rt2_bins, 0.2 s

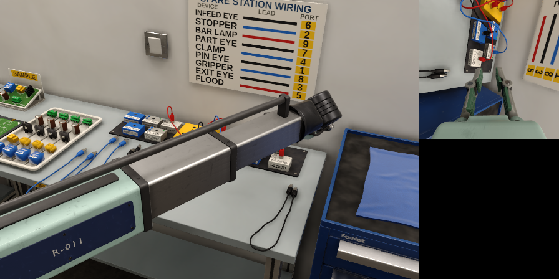R 888 -291 166, 61 39 -69, 66 23 72, 28. Base. Camera -130 -475 753, 79 33 -52, 39 -92 1

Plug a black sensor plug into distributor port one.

0 111 124 126 165 142 77 182 128 128 128
